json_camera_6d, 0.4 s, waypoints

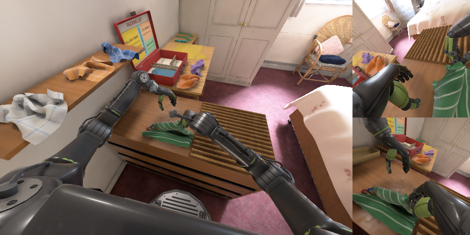R 30 39 600, -33 53 78, 18 -78 61, 0, tips 15 47 121, 21 58 126, 4 54 124, -13 51 122, -27 53 109. L -47 -66 691, 11 76 64, -86 39 -32, 60, tips 15 -9 125, 21 -84 125, 3 -85 125, -13 -84 122, -28 -87 109. Base. Head 12 50. Camera 1309, 0 -64 -77
{"right": {"position": [0.030, 0.039, 0.600], "rotation": [-0.929, -0.335, -0.159, 0.177, -0.776, 0.605], "gripper": 0.000, "thumb": [0.015, 0.047, 0.121], "index": [0.021, 0.058, 0.126], "middle": [0.004, 0.054, 0.124], "ring": [-0.013, 0.051, 0.122], "little": [-0.027, 0.053, 0.109]}, "left": {"position": [-0.047, -0.066, 0.691], "rotation": [0.493, 0.516, -0.700, -0.863, 0.393, -0.318], "gripper": 0.060, "thumb": [0.015, -0.009, 0.125], "index": [0.021, -0.084, 0.125], "middle": [0.003, -0.085, 0.125], "ring": [-0.013, -0.084, 0.122], "little": [-0.028, -0.087, 0.109]}, "base": [0.000, 0.000, 0.000], "head": [0.208, 0.872]}

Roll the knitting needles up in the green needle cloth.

{"right": {"position": [0.015, 0.065, 0.583], "rotation": [-0.940, -0.304, -0.151, 0.190, -0.840, 0.509], "gripper": 0.000, "thumb": [0.018, 0.064, 0.113], "index": [0.020, 0.041, 0.119], "middle": [0.005, 0.052, 0.122], "ring": [-0.013, 0.051, 0.122], "little": [-0.027, 0.053, 0.109]}, "left": {"position": [-0.046, -0.060, 0.688], "rotation": [0.527, 0.499, -0.688, -0.842, 0.420, -0.340], "gripper": 0.060, "thumb": [0.015, -0.010, 0.124], "index": [0.021, -0.083, 0.125], "middle": [0.004, -0.084, 0.125], "ring": [-0.013, -0.084, 0.122], "little": [-0.028, -0.086, 0.109]}, "base": [0.000, 0.000, 0.000], "head": [0.206, 0.872]}
